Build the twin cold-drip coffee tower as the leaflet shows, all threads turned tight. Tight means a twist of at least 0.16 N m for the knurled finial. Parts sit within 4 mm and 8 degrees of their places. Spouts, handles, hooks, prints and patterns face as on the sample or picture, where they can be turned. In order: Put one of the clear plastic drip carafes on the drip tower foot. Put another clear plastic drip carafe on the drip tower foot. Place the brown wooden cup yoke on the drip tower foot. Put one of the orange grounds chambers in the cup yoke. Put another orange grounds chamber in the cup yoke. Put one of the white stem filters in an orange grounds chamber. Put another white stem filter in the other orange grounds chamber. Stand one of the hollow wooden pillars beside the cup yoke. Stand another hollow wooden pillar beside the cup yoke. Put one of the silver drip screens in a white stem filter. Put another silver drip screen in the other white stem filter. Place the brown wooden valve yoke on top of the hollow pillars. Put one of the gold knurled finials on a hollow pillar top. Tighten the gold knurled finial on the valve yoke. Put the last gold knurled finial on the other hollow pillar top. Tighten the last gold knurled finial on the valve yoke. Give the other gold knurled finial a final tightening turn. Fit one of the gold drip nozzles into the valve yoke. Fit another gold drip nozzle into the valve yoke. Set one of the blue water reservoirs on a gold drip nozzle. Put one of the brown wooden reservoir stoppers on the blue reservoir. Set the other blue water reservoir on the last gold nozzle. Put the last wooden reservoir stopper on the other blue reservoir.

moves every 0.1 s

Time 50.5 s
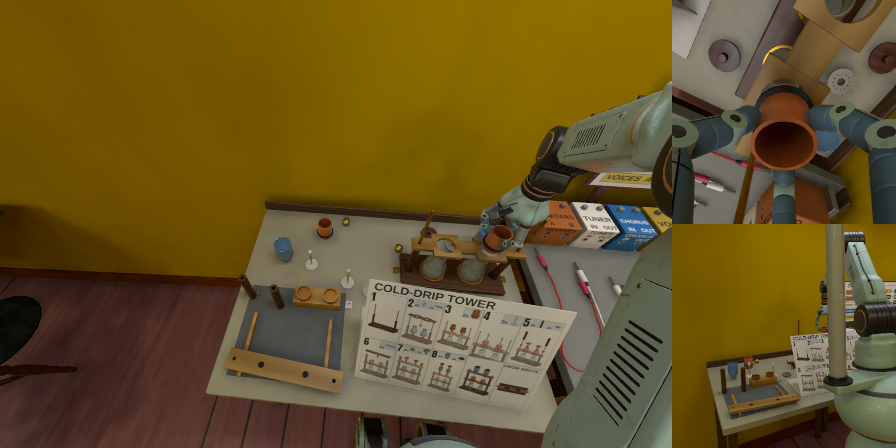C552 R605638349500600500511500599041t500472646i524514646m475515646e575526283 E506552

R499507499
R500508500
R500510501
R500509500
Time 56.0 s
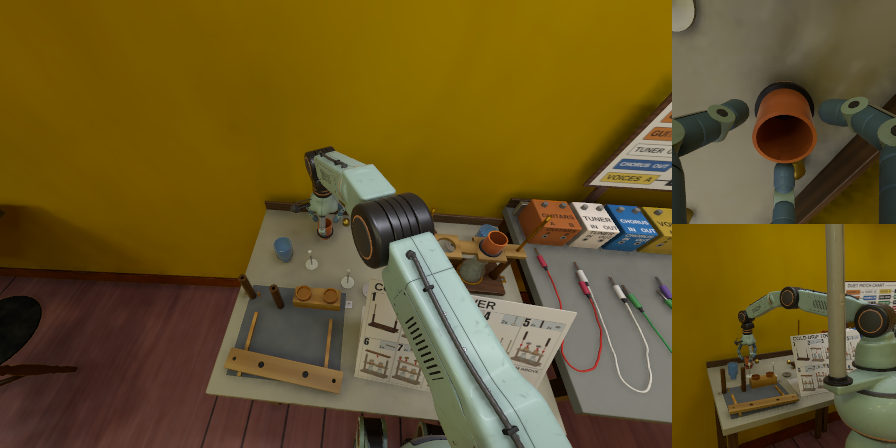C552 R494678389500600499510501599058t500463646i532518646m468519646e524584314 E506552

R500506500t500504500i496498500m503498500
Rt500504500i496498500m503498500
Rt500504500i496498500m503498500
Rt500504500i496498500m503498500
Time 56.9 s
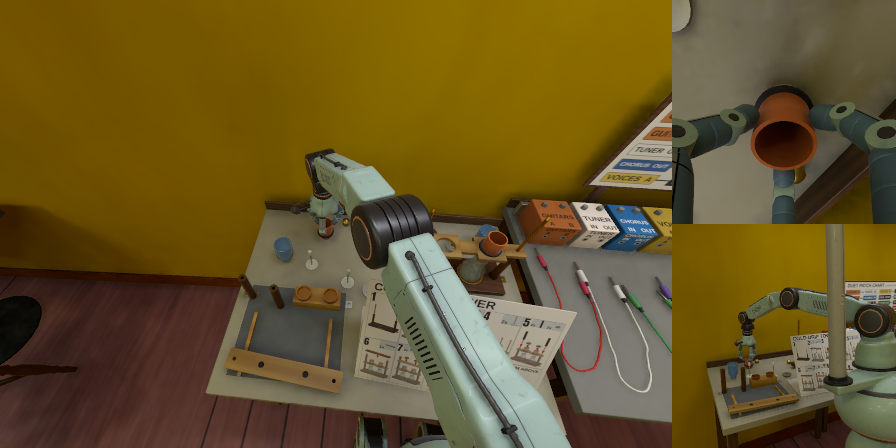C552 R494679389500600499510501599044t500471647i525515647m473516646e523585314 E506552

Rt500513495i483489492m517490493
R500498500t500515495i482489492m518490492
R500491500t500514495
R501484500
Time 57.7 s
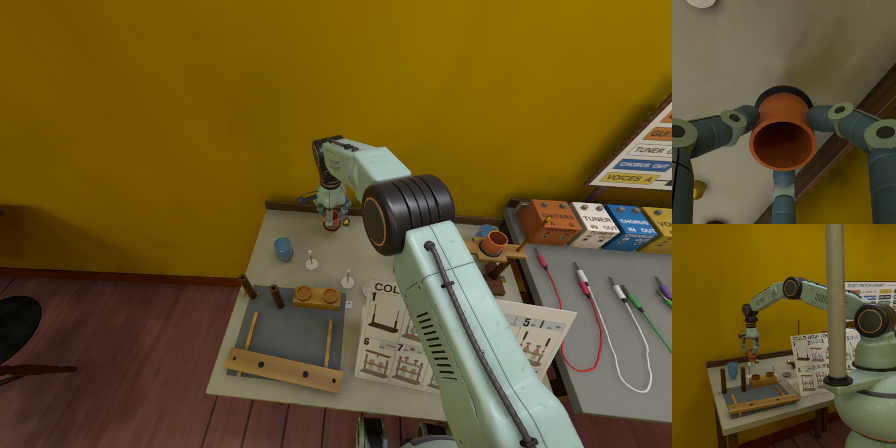C552 R502667388500600500510500599041t500471646i524514646m475515646e528571312 E506552

R543473494
R543474494
R544474495
R545475495
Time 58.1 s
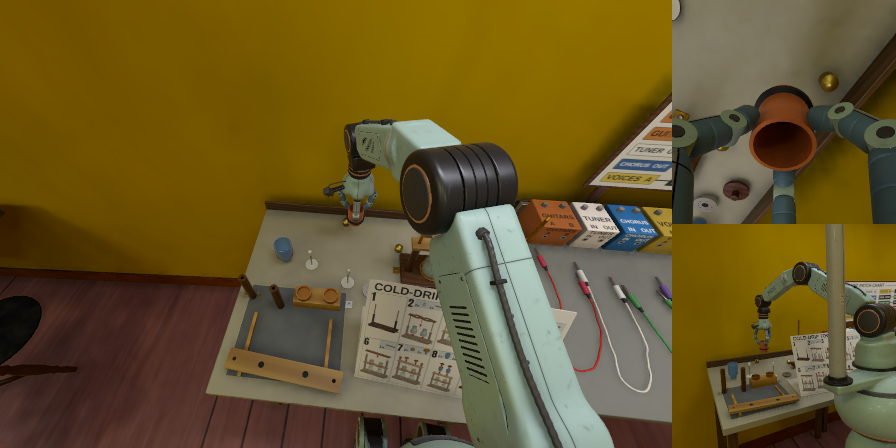C552 R521655386499600500510500599041t500471646i524514646m475515646e539556309 E506552

R545476495
R545477494
R545478494
R545479494
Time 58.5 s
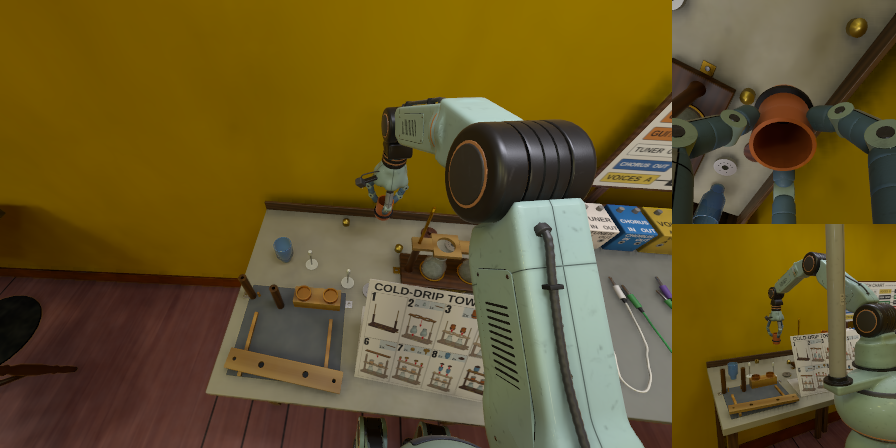C552 R538646383499600500510500599041t500471646i524514646m475515646e549546304 E506552

R546480492
R545481490
R544482484
R542484477
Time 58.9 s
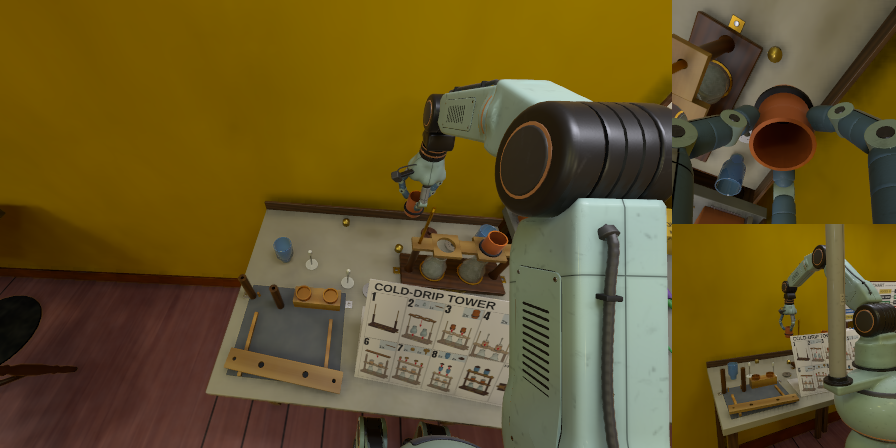C552 R561636378499600500510500599041t500471646i524514646m475515646e558538298 E506552

R536488468
R528492461
R521496458
R515500460
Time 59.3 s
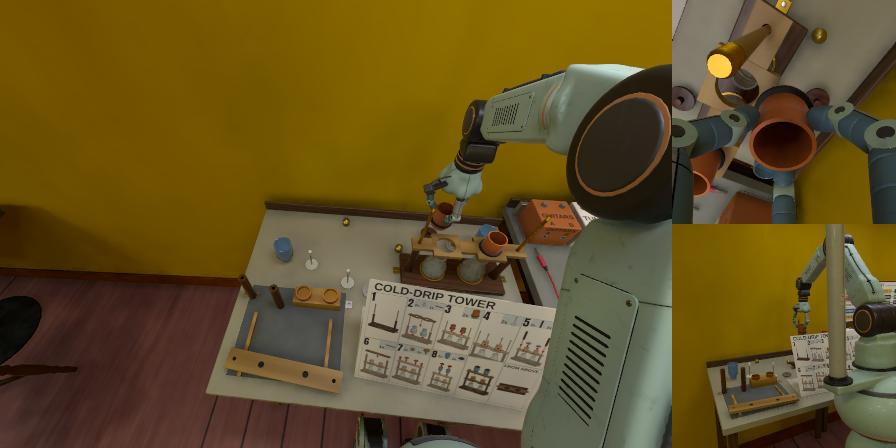C552 R574633362499600500510500599041t500471646i524514646m475515646e563527287 E506552

R509501469i483491493m516489493
R505501479
R502501489
R501500497
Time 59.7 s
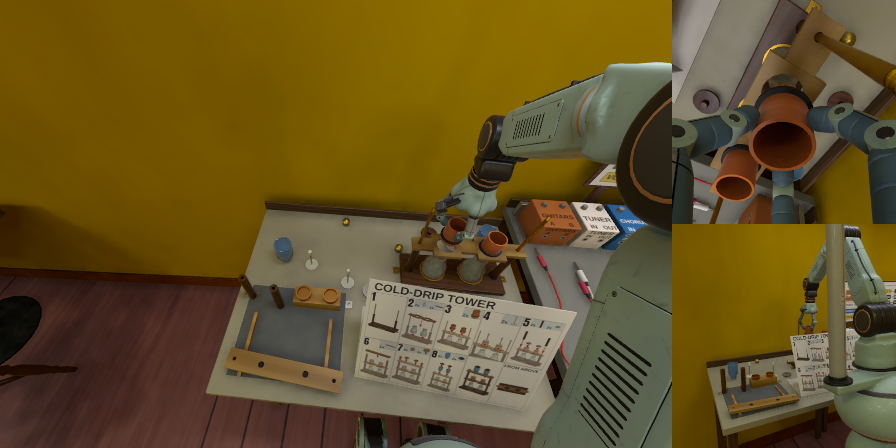C552 R576633352499600500510500599041t500471646i523514646m474514646e563522280 E506552

hold
hold
R499506500499500500500
R499512500498500499500
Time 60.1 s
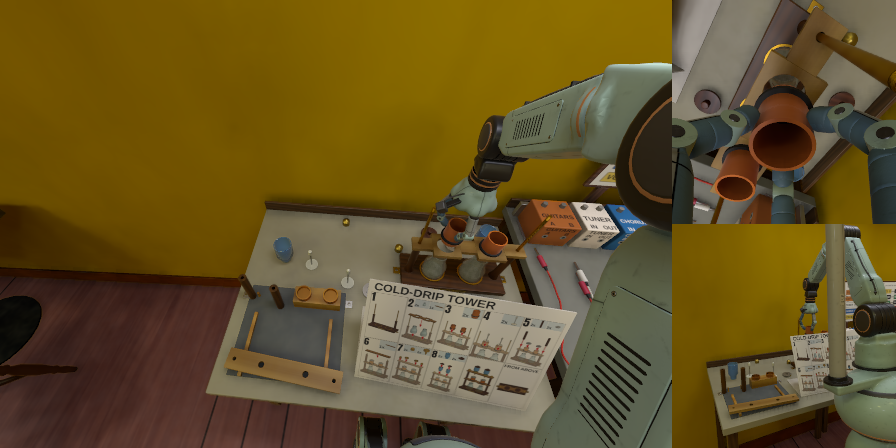C552 R577634352500600499510501599041t500471646i523514646m474514646e564522281 E506552

R499513501
R499510501500500500500
R500507500
R501507499i484490493m517490493
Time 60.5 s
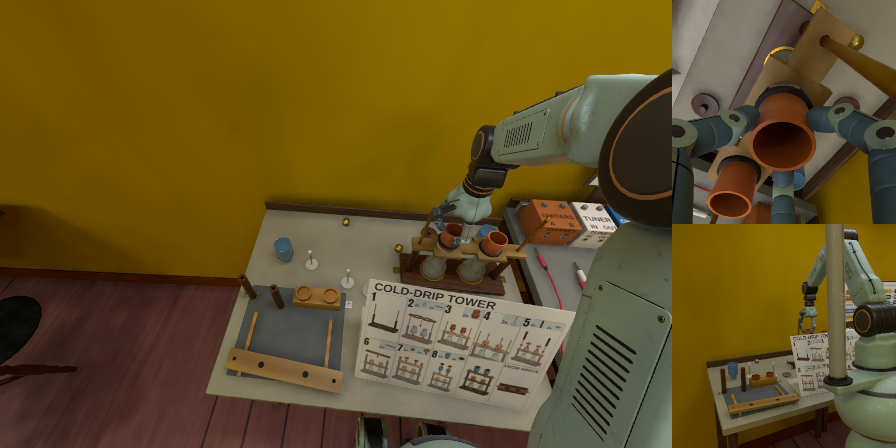C552 R576639352500600498510502599041t500471646i523514646m474514646e564524284 E506552

R500508500
R500509500
R500509500
R500508500
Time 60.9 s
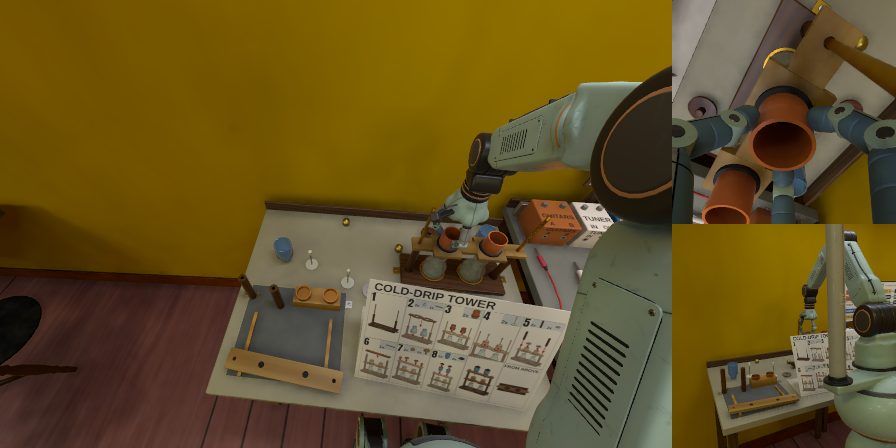C552 R576642351500600498510502599041t500471646i523514646m474514646e564526285 E506552

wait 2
R500502500
hold
Rt500511496i488492495m513492495
Rt500504499i496497499m505497499
Rt500499500i501501500m499500500
Rt500497500i503502500m497502500
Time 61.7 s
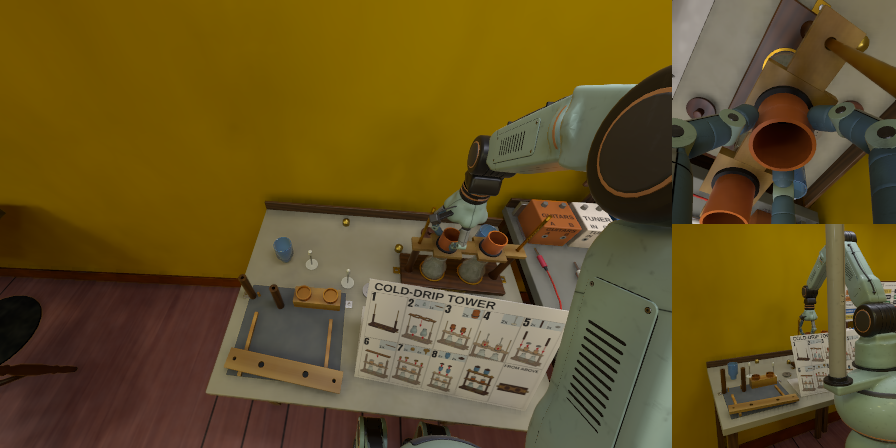C552 R576643352500600498510502599044t500470646i525515646m473515646e564526286 E506552

Rt500495500i504503500m496502500
Rt500492500i508505500m493504500
Ri507504500m495503500
Rt500496500
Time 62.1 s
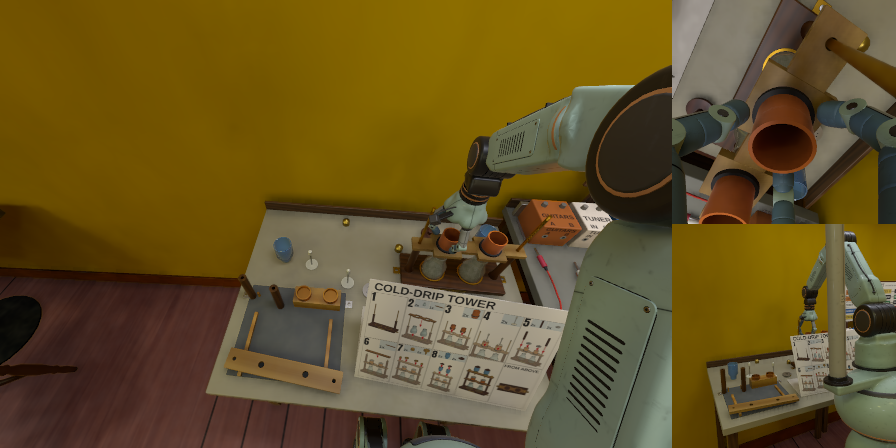C552 R576644351500600498510502599059t500462646i532519646m467518646e564526286 E506552

R500498500i502501500
R500491500
R500484500m500500501
R500481500
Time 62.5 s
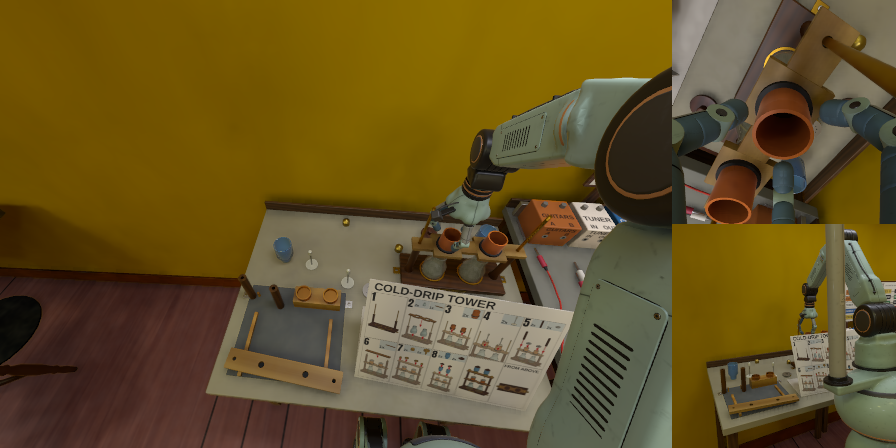C552 R576639351500600498510502599060t500462646i533519646m466519646e564525284 E506552

R500483500
R500490500
hold
hold
hold
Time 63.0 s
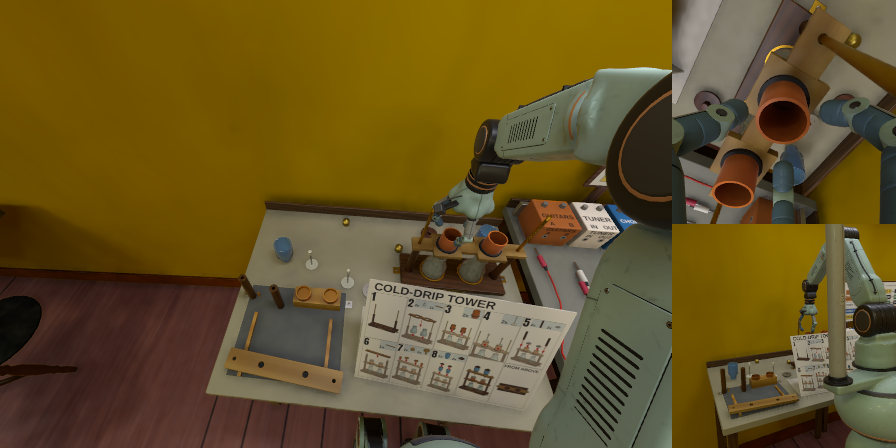C552 R576635352500600498510502599060t500462646i533519646m467519647e563523282 E506552

R498491502t500511501i491494501m511494500
R495480505
R492467509t500511500i491494500
R488459510t500505498i494496498m507497498
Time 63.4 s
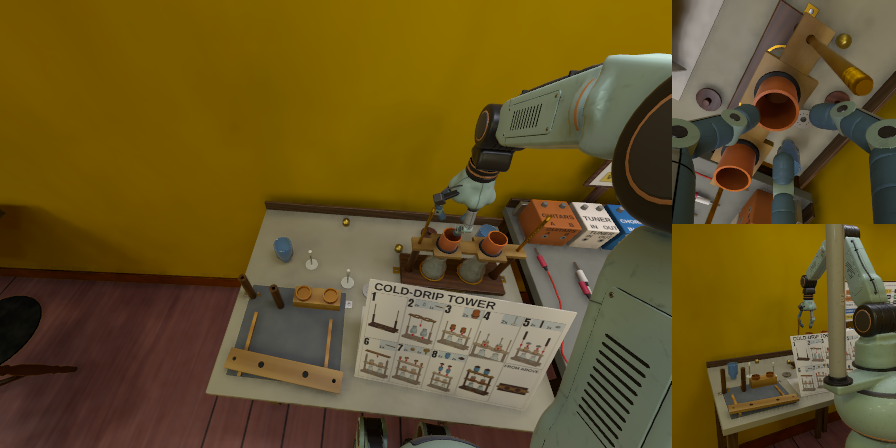C552 R574627354500600498510502599040t500472647i525514647m476513647e562521280 E506552

R480457509t500502500i497498500m502499500
R472460507t500501500
R462470503i500500501
R454485498
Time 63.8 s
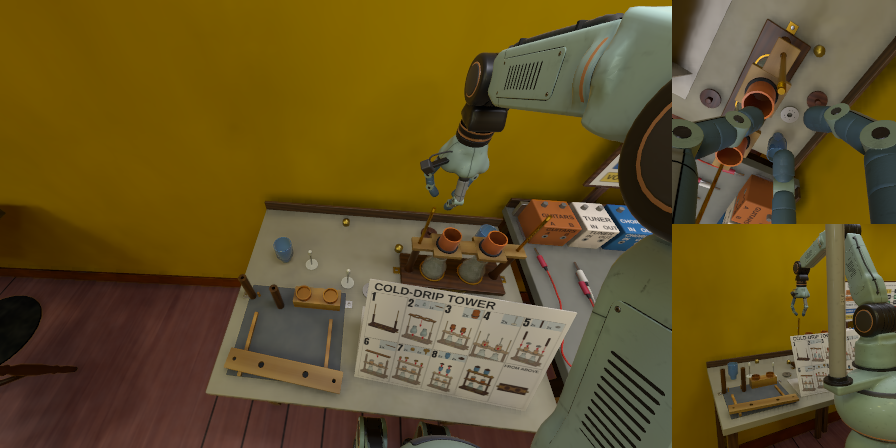C552 R562610357500600498510502599035t500474647i522513647m478513647e558518276 E506552

R451502495501500501500
R452516493
R458527491
R462535490
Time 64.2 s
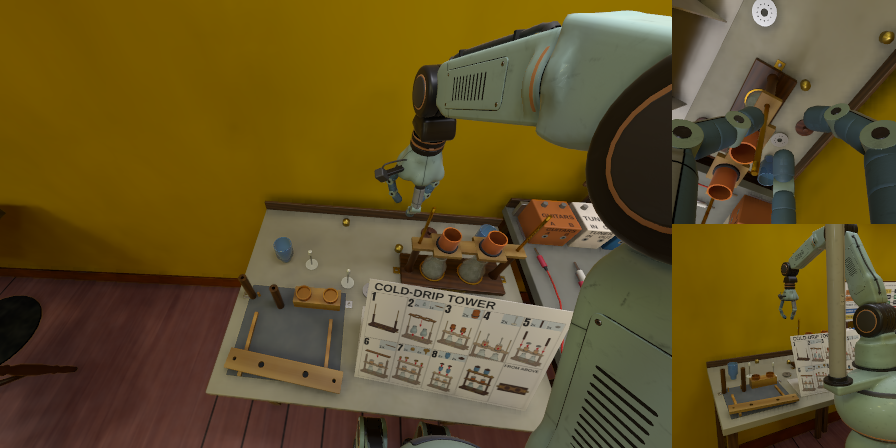C552 R542616354500600499510501599035t500474647i522513647m478513647e552518275 E506552

R466539489
R468541489
R471543490
R473544490
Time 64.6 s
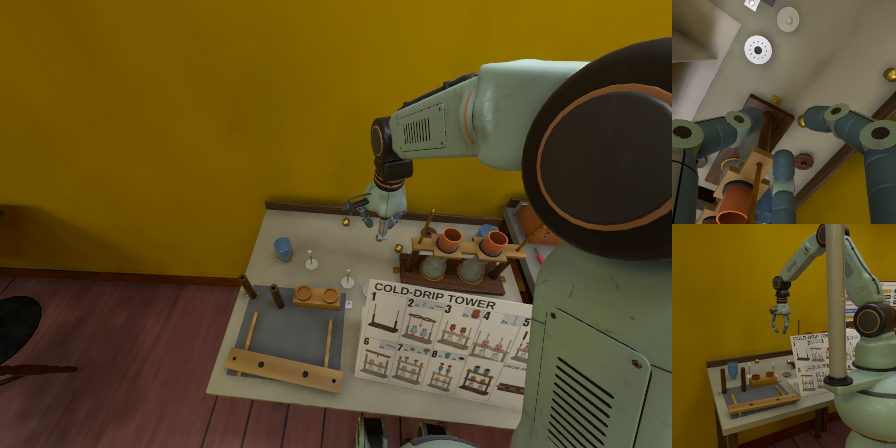C552 R528634349500600499510501599035t500475647i522513647m478513647e546522280 E506552

R474544490
R475545490
R477544492
R480540493
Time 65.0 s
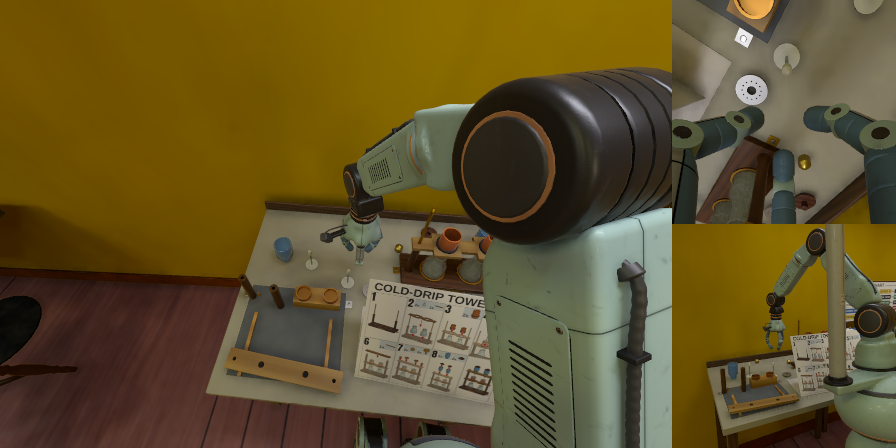C552 R517653345500600499510501599035t500475647i522513647m478513647e539529288 E506552

R485530494
R490519496
R495510498
hold
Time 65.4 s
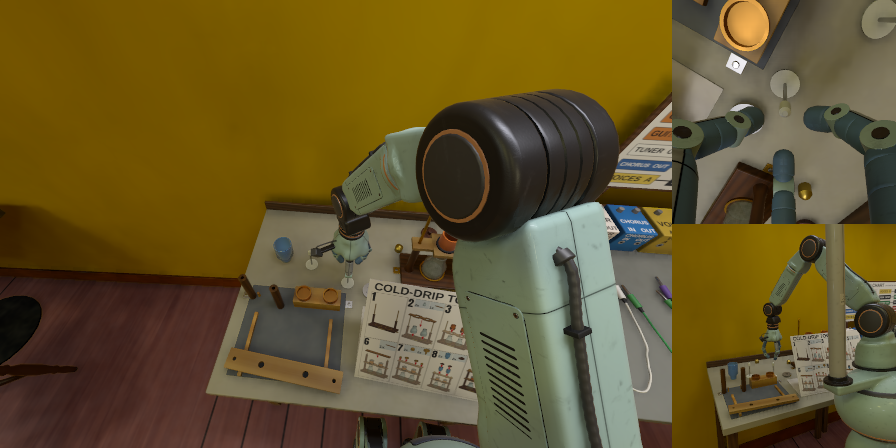C552 R512663343500600499510501599035t500475647i522513647m478513647e535534292 E506552

hold
hold
R500506500t500505500i495497500m505497500
R500513500
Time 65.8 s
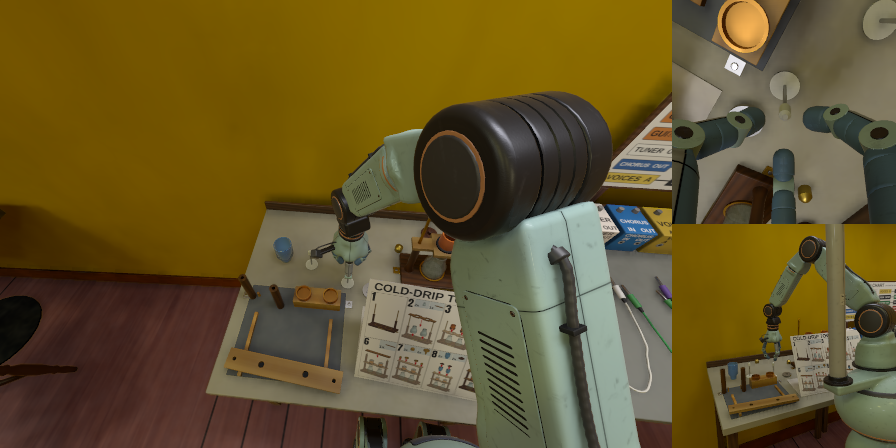C552 R512665343500600499510501599031t500477647i521512647m480512647e535535293 E506552

R500518501t500505500m505497500
R500519500t500505500i495497500m505497500
R500516500t500505500i495497500m505497500
R500511500t500505500i495497500m505497500
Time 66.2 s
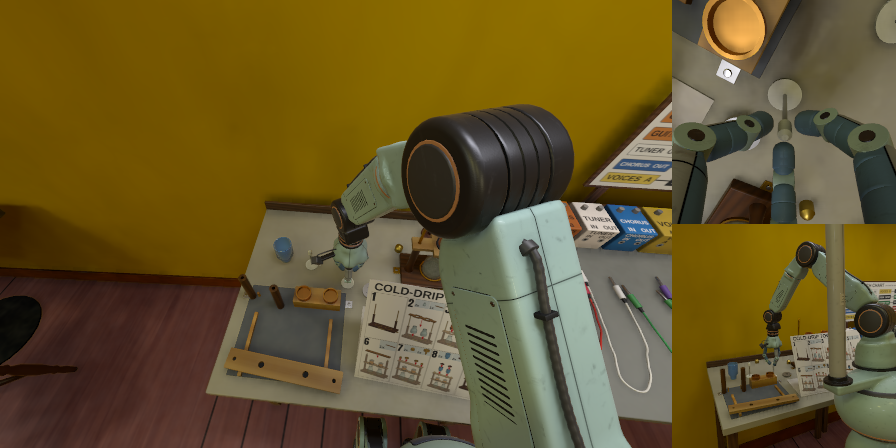C552 R512672343500600499510501599018t500483647i515508647m485508647e533539296 E506552

Rt500505500i495497499m506497499
R500501500t500505500i495497499m506497499
Rt500505500i495497500m505497500
Rt500505500i496498500m504497500
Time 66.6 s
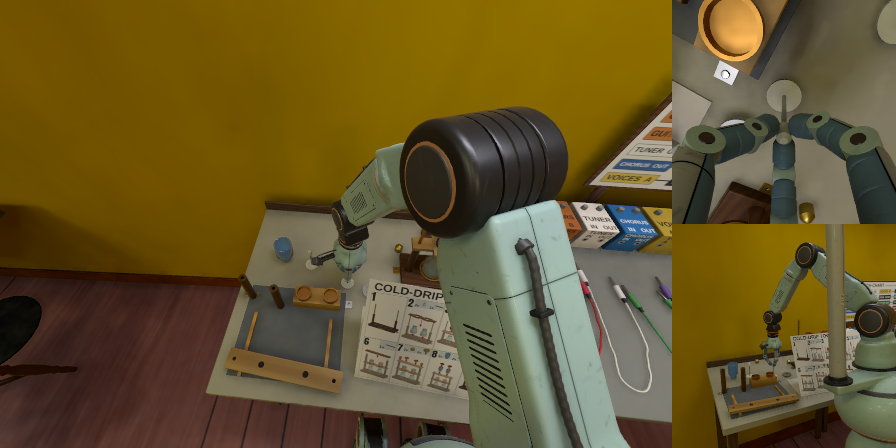C552 R512673343500600499510501599009t500487647i511506647m490506647e533540297 E506552

Rt500504498i495497497m506497497
R500501500t500509495i489494492m512493492
Rt500512492i484491488m517490488
Rm516491489
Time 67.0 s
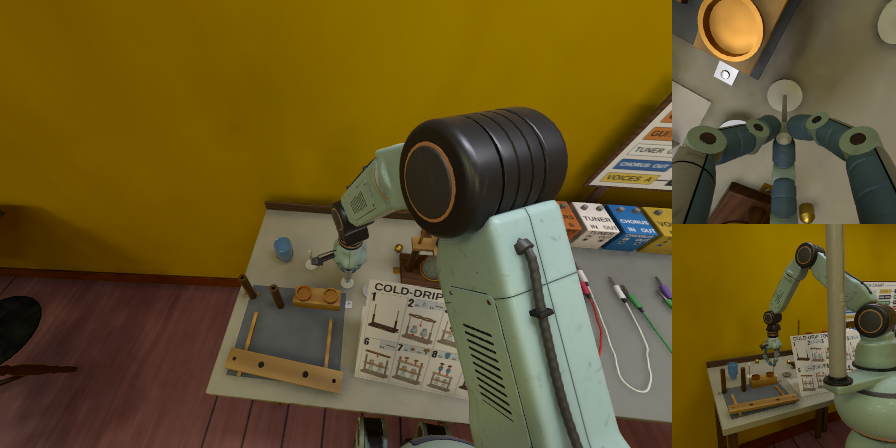C552 R512673343500600499510501599006t500489646i510506646m491505646e533540297 E506552

R500498500i485491490
R501491500i485492491m515492490
R503483499
R510476498
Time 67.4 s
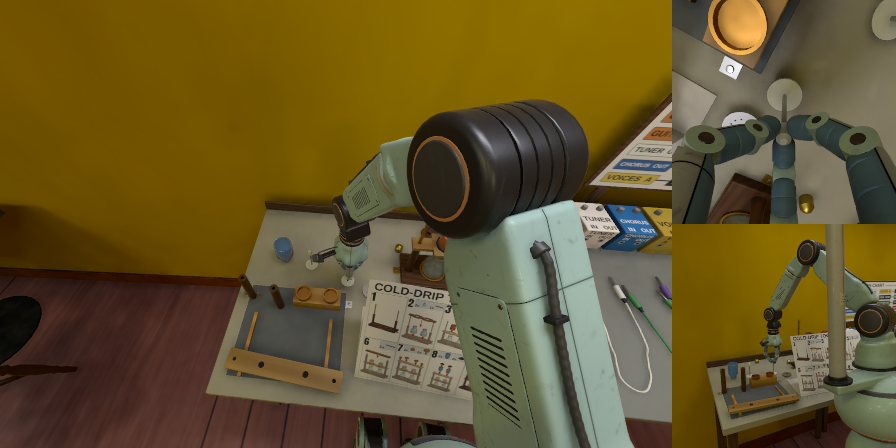C552 R513668343500600499510501599006t500489646i510505646m491505646e534537295 E506552

R520472496
R530469495
R536468494500500500500
R539468493
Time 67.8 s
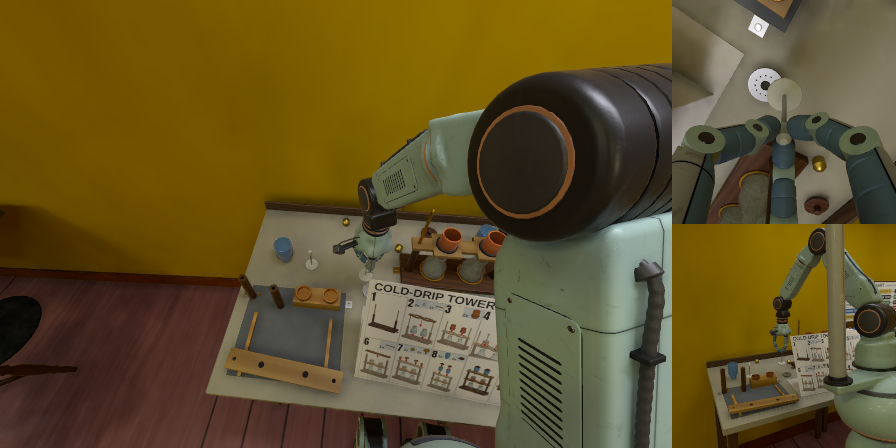C552 R527654341499600500510500599006t500489646i510505646m491505646e542527287 E506552

R540468493
R540468493
R540469493
R541469494
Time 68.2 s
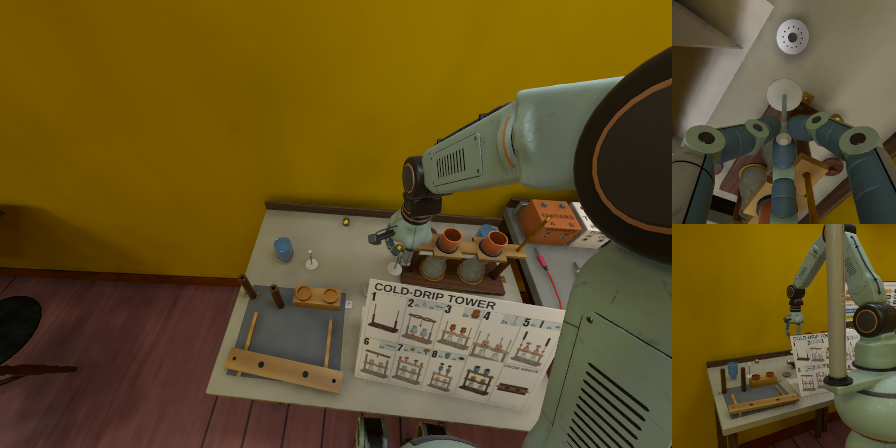C552 R545640337499600500510500599006t500489646i510505646m491505646e551518276 E506552

R541469493
R541470494
R542471495
R544472497
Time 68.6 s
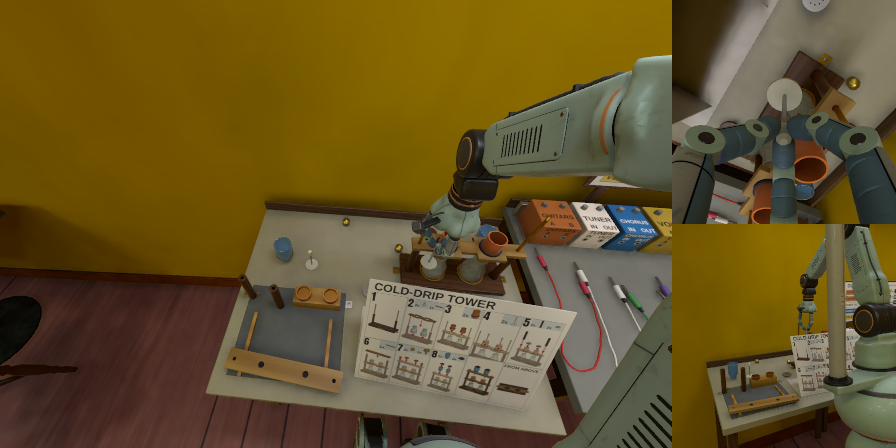C552 R563627335499600500510500599006t500489646i510505646m491505646e557513266 E506552

R545473499
R545476504
R546480509
R546486515
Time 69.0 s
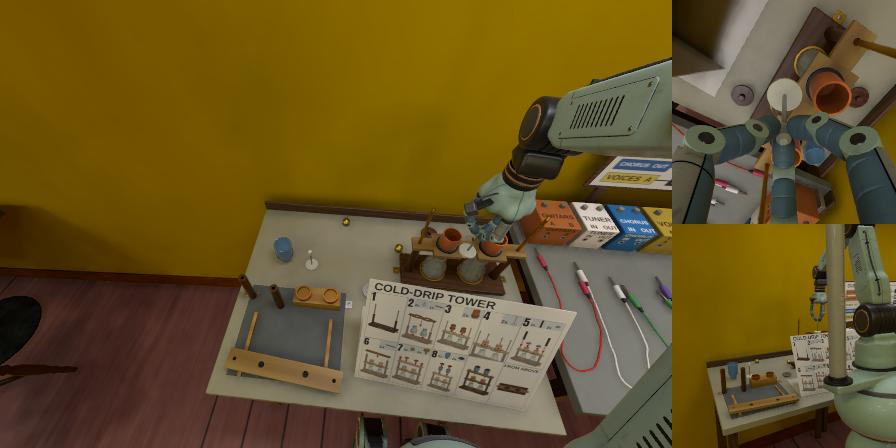C552 R583617338499600500510500599006t500489646i510505646m491505646e562512264 E506552

R545491520
R542496522
R539499522
R530501518
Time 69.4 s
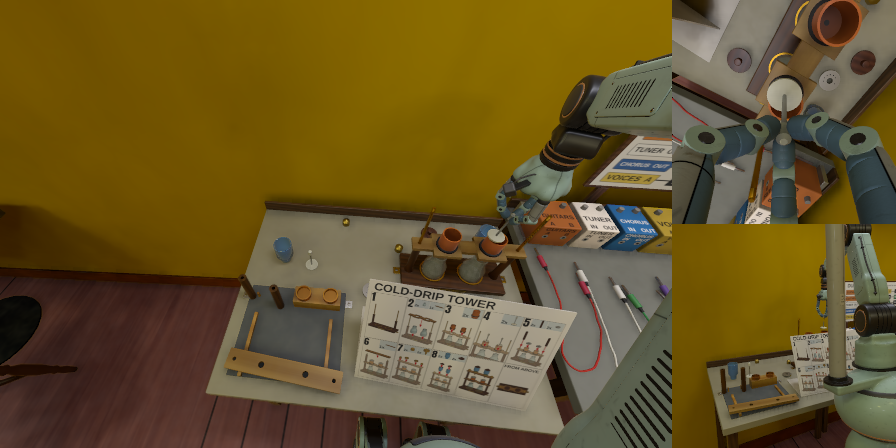C552 R601615347499600499510501599006t500489646i510505646m491505646e570518272 E506552

R519502512
R509501506
hold
R500500500
hold
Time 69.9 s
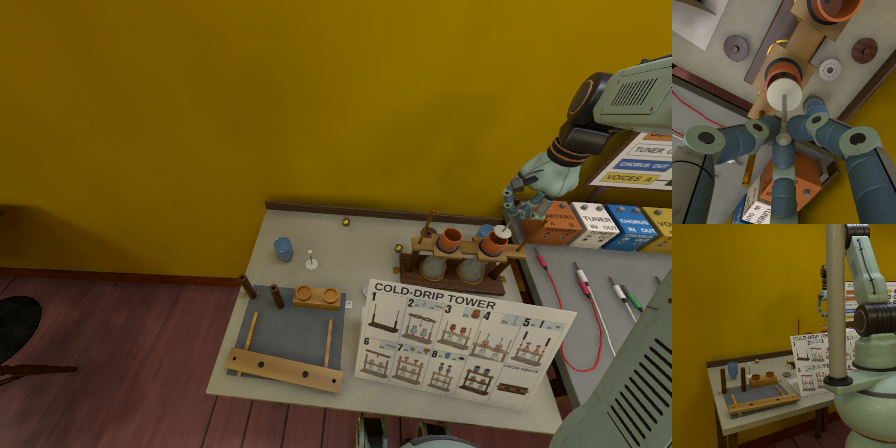C552 R605615349499600500510501599006t500489646i510505646m491505646e572520276 E506552

R500501500500500499500
R500506499
R499511499500500498500
R499511500
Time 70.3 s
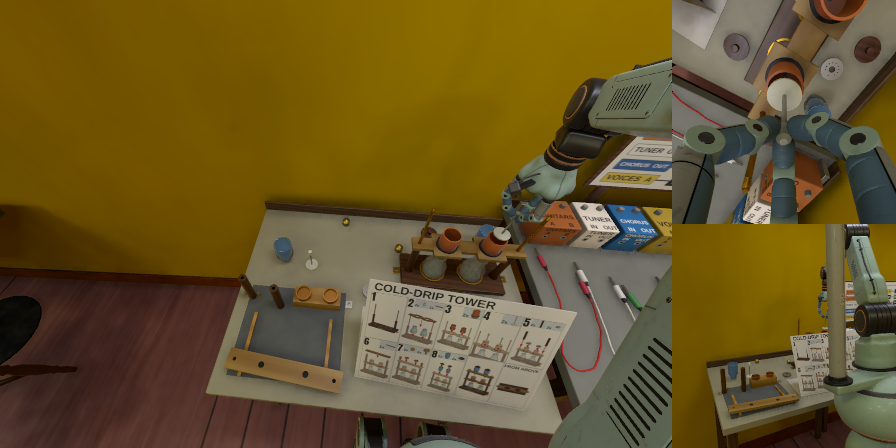C552 R605618349501600499510500599006t500489646i510505646m491505646e572520276 E506552

R499509500
R500507500
R500507500
R500510500
